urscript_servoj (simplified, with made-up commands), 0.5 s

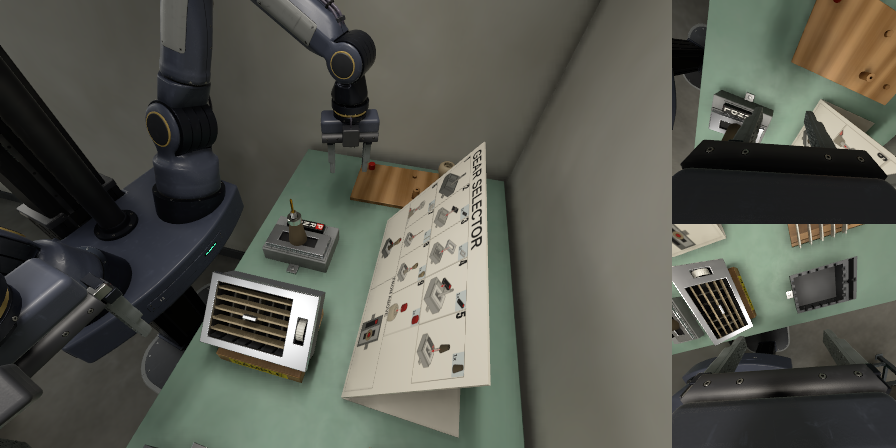R joints -14 4 -1 100 -20 80 17, 381 -219 284, 0 0 -100, 0 -100 0, 110. L joints -2 13 -14 106 -18 59 116, 404 314 165, 0 -2 -100, 88 48 -1, 59. Torso joints 539. Base. Camera 632 -181 592, -31 58 -75, 89 45 -2
right: servoj([-0.2427, 0.0777, -0.0140, 1.7525, -0.3444, 1.4046, 0.3023])
right: rq_move(0)
left: servoj([-0.0423, 0.2282, -0.2481, 1.8492, -0.3128, 1.0286, 2.0304])
left: rq_move(118)
set_torso([0.539])
set_base([0.000, 0.000, 0.0000])

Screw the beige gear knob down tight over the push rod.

right: servoj([-0.2432, 0.0762, -0.0136, 1.7539, -0.3445, 1.4053, 0.3031])
left: servoj([0.1734, 0.5079, -0.2716, 1.4103, -0.2024, 1.1094, 1.7548])
set_base([0.000, 0.000, 0.0001])
